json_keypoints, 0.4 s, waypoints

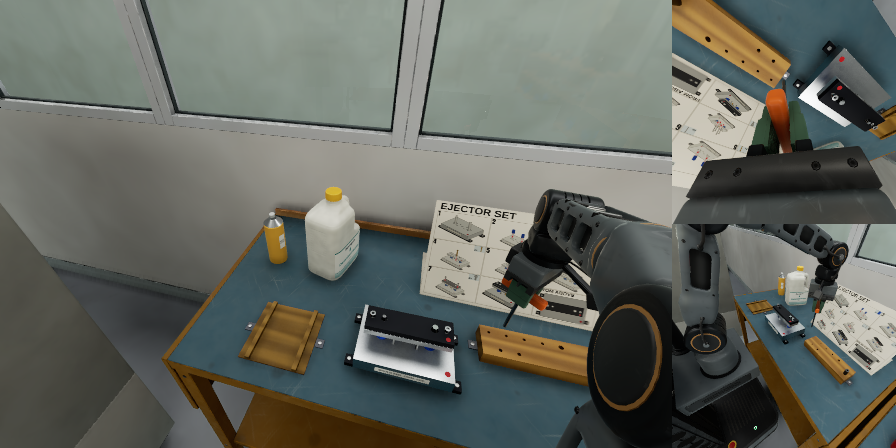R 462 -108 238, 0 0 -100, -65 76 -1, 15. Base. Camera 26 181 687, 79 14 -59, 17 -99 0
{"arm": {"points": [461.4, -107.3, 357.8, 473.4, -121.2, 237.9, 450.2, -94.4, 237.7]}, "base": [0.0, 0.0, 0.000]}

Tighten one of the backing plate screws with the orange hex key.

{"arm": {"points": [460.9, 36.5, 366.0, 470.2, 33.7, 246.0, 451.4, 40.7, 246.1]}}
